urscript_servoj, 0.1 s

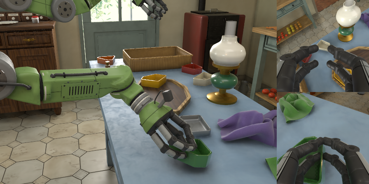R joints -13 -14 35 63 103 75 -31, 565 -276 66, 54 -64 -54, -76 -65 0, 0, tips 18 -4 145, 18 5 145, -18 6 145, -18 -8 146. L joints 28 19 41 60 67 -99 61, 709 364 335, 74 -27 -62, -51 -82 -25, 17, tips 18 16 147, 18 -17 147, -18 -17 147, -18 16 147. Torso joints 773. Base. Camera 315 -772 444, 23 90 -38, 97 -25 -1
servoj([-0.2303, -0.2373, 0.6072, 1.0977, 1.7933, 1.3155, -0.5475]) # right
rq_move(255) # right
set_thumb([0.018, -0.004, 0.145]) # right
set_index([0.018, 0.005, 0.145]) # right
set_middle([-0.018, 0.006, 0.145]) # right
set_ring([-0.018, -0.008, 0.146]) # right
servoj([0.4885, 0.3295, 0.7238, 1.0527, 1.1619, -1.7256, 1.0708]) # left
rq_move(221) # left
set_thumb([0.018, 0.016, 0.147]) # left
set_index([0.018, -0.017, 0.147]) # left
set_middle([-0.018, -0.017, 0.147]) # left
set_ring([-0.018, 0.016, 0.147]) # left
set_torso([0.773])
set_base([0.000, 0.000, 0.0000])

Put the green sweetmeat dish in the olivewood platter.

servoj([-0.2747, -0.2990, 0.6773, 1.1730, 1.8154, 1.3546, -0.6358]) # right
set_thumb([0.018, 0.022, 0.128]) # right
set_index([0.018, -0.031, 0.118]) # right
set_middle([-0.018, -0.030, 0.118]) # right
set_ring([-0.018, 0.031, 0.118]) # right
servoj([0.4902, 0.3266, 0.7248, 1.0550, 1.1658, -1.7262, 1.0696]) # left
set_thumb([0.018, 0.017, 0.147]) # left
set_index([0.018, -0.016, 0.147]) # left
set_base([0.000, 0.000, -0.0001])
